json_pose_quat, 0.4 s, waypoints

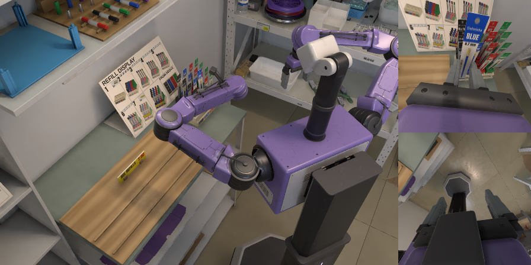R 383 -182 297, 0 0 -100, 0 -100 0, 94. L 575 135 221, 78 29 -55, 32 -95 -5, 25. Base. Camera -520 662 1265, 62 -28 -73, -43 -90 -1
{"right": {"position": [0.383, -0.182, 0.297], "rotation": [0.000, -1.000, 0.000, -0.001], "gripper": 0.094}, "left": {"position": [0.575, 0.135, 0.221], "rotation": [0.098, -0.870, -0.133, -0.464], "gripper": 0.025}, "base": [0.000, 0.000, 0.000]}

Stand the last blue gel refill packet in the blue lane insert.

{"right": {"rotation": [0.001, -1.000, -0.001, 0.000]}, "left": {"position": [0.624, 0.104, 0.188], "rotation": [0.123, -0.825, -0.186, -0.519], "gripper": 0.022}}
